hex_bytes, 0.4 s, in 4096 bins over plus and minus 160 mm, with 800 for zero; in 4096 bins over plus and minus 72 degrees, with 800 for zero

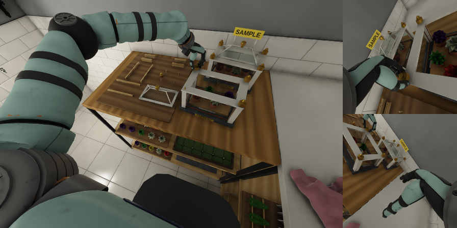R 400 208 145, 0 100 0, 14 0 99, 81, tips 13 -10 103, 18 89 104, 3 90 105. L 96 341 491, 0 100 1, -91 0 -42, 19, tips 14 -23 104, 21 -56 106, 5 -53 105. Base. Head 20 47. Camera 494, -5 83 55, 100 6 0

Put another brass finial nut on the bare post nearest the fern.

7F97F980080080080000080080080080080080080080080074C8796137FB7FD7678DB80288880580276B7F780076C802800800800800800
